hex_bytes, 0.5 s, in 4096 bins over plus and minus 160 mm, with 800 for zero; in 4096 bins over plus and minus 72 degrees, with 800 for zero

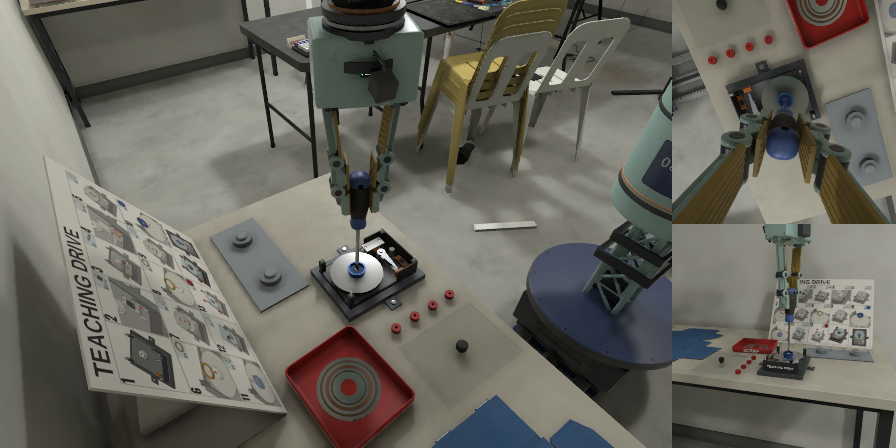R 25 376 467, 0 100 1, -99 0 -12, 30. Base. Camera 1360, -2 68 73, 100 3 0

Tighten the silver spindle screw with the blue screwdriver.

81580280180680ACE2E0A800800800
